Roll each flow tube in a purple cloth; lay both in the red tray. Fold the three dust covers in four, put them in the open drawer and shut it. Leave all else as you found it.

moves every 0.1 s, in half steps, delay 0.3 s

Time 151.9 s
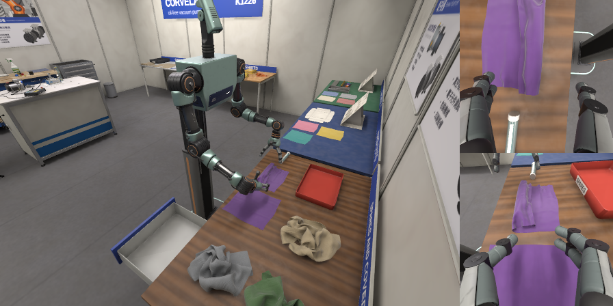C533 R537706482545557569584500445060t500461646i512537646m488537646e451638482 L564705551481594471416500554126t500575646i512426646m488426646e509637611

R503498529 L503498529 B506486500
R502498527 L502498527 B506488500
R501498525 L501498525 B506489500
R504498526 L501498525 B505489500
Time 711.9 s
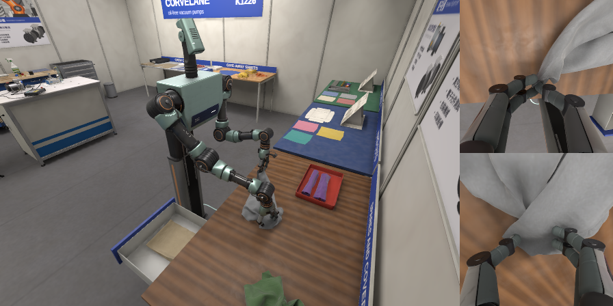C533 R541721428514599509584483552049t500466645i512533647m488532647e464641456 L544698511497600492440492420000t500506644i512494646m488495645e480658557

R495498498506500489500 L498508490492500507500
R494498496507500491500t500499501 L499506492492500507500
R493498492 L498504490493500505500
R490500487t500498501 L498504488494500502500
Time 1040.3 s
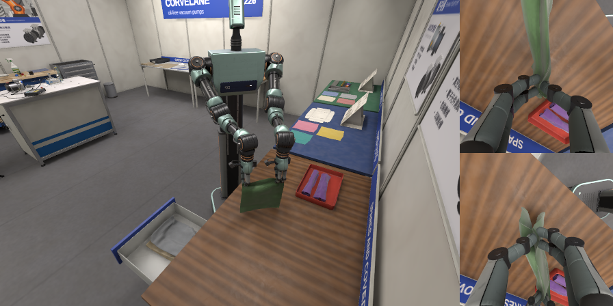C533 R512669443499600501489499599000t500493645i512507646m488508646e479606516 L553669448500600499489501599000t500514644i512499646m488498646e554599528

B492469514
B491466516
B490461518
B489458519
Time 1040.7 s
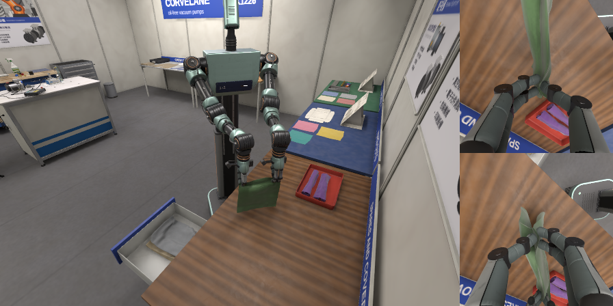C533 R507669444499600501486499599000t500493645i512507646m488508646e473606516 L548669450500600499486501599000t500514644i512499646m488498646e547599530

B488453521
B487451522
L497496503 B486447524
B486444525
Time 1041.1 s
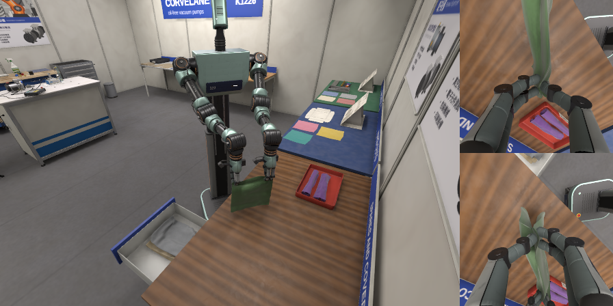C533 R498668445499600501481499598000t500493645i512507646m488508646e460606515 L539669453500600499481501598000t500514644i512499646m488498646e533599533

B485440526
B485439527
B484437529
B483433530
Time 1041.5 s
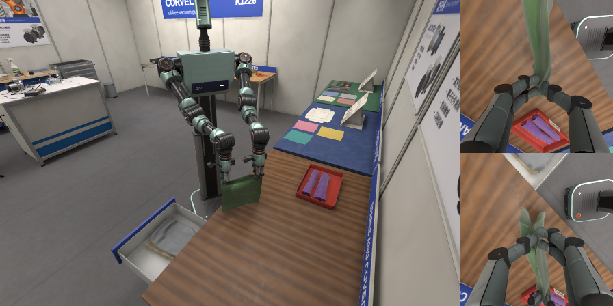C533 R485668446499600501474499597000t500493645i512507646m488508646e442606513 L525668457500600499474501596000t500514644i512499646m488498646e514599536

B483433530
B483430531
B483429532
B482428532
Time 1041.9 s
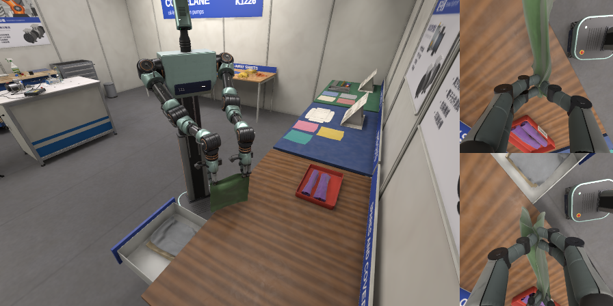C533 R470668446499600501466499594000t500493645i512507646m488508646e421606508 L509668460500600499465501594000t500514644i512499646m488498646e491599538

B482429532
B483430531
B483428532
B483430532
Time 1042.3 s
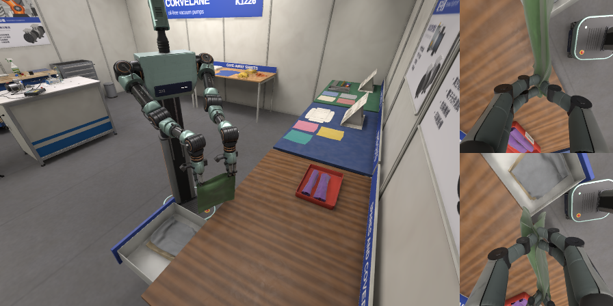C533 R453668444499600501457499590000t500493645i512507646m488508646e398606501 L490668461500600499456501590000t500514644i512499646m488498646e465599537

B483431532
B483432530
B483433529
B484436529
